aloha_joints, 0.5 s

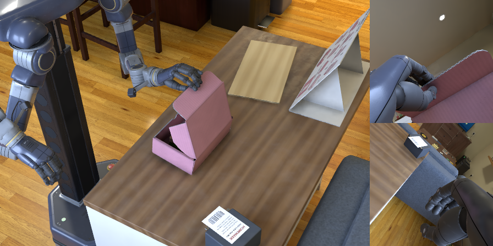R joints 94 40 -28 112 67 -106 -27, 325 -468 195, 17 2 -98, 98 9 18, 24, tips 15 28 124, 21 66 126, 4 66 125, -13 67 122, -27 69 109. L joints 8 7 -51 107 -89 -40 80, 521 3 239, 95 -5 -30, -30 2 -95, 0, tips 17 -53 120, 21 -65 127, 4 -67 124, -13 -67 122, -28 -89 109. Torso joints 605. Base. Camera 1216 -1127 1320, -40 62 -68, 86 51 -4
[0.133, 0.123, -0.895, 1.864, -1.557, -0.692, 1.397, 0.00, 0.017, -0.053, 0.120, 0.021, -0.065, 0.127, 0.004, -0.067, 0.124, -0.013, -0.067, 0.122, -0.028, -0.089, 0.109, 1.639, 0.701, -0.497, 1.957, 1.177, -1.854, -0.480, 0.25, 0.015, 0.028, 0.124, 0.021, 0.066, 0.126, 0.004, 0.066, 0.125, -0.013, 0.067, 0.122, -0.027, 0.069, 0.109, 0.605, 0.000, 0.000, 0.000]

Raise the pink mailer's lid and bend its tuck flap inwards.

[0.247, -0.143, -0.913, 1.774, -2.301, -0.658, 2.013, 0.00, 0.017, -0.062, 0.115, 0.020, -0.048, 0.121, 0.004, -0.064, 0.123, -0.012, -0.064, 0.121, -0.028, -0.090, 0.109, 1.638, 0.699, -0.499, 1.956, 1.174, -1.852, -0.482, 0.25, 0.015, 0.027, 0.124, 0.021, 0.067, 0.126, 0.004, 0.067, 0.125, -0.013, 0.067, 0.122, -0.027, 0.069, 0.109, 0.606, 0.000, 0.000, 0.000]
